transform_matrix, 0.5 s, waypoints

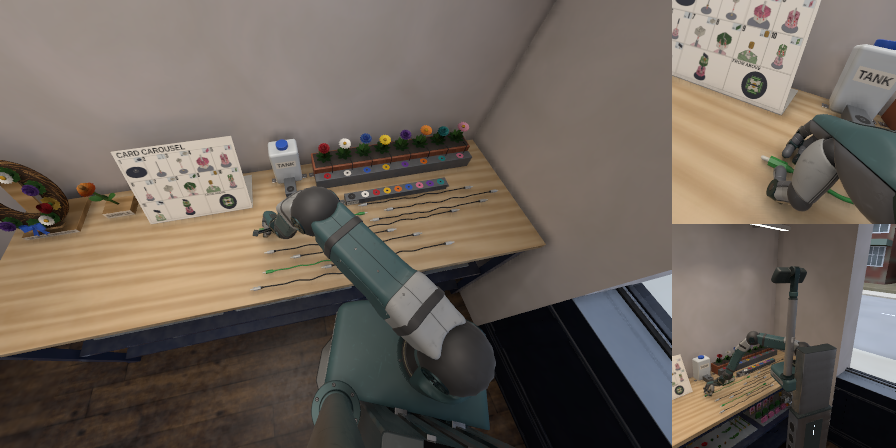R 429 570 6, -18 44 -88, 93 37 0, 7, tips 18 31 107, 18 62 108, 6 43 74. Base. Head 11 60. Camera 6 186 890, 49 10 -86, 19 -98 0
matrix: -0.327 0.928 -0.178 0.429 0.816 0.373 0.441 0.570 0.476 -0.001 -0.879 0.006; gripper: 0.007; thumb: 0.018 0.031 0.107; index: 0.018 0.062 0.108; middle: 0.006 0.043 0.074
base: 0.000 0.000 0.000
head: 0.191 1.043

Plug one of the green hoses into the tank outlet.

matrix: -0.327 0.928 -0.177 0.429 0.816 0.372 0.443 0.572 0.477 0.001 -0.879 -0.002; gripper: 0.003; thumb: 0.018 0.032 0.106; index: 0.018 0.058 0.107; middle: 0.006 0.043 0.073
base: 0.000 0.000 -0.001
head: 0.188 1.040
